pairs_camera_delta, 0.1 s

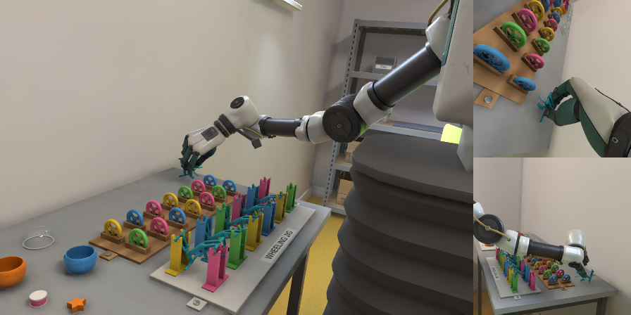R -133 30 1031, -49 70 52, -63 14 -77, 2, tips 16 37 124, 23 53 125, 7 53 126, -10 40 61, -21 40 54. Base. Camera 359, 10 -96 -26

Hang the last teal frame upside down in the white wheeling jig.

position x=+25 y=-34 z=-20 rotation rx=-0.4 ry=-0.8 rz=-0.9 grip=-2 thumb thumb_x=+0 thumb_y=+8 thumb_z=-2 index index_x=-1 index_y=-2 index_z=-1 middle middle_x=-1 middle_y=-6 middle_z=-3 ring ring_x=+0 ring_y=+1 ring_z=-3 little little_x=+0 little_y=+1 little_z=-2 | base forward=+0 left=+0 turn_left=+0.0
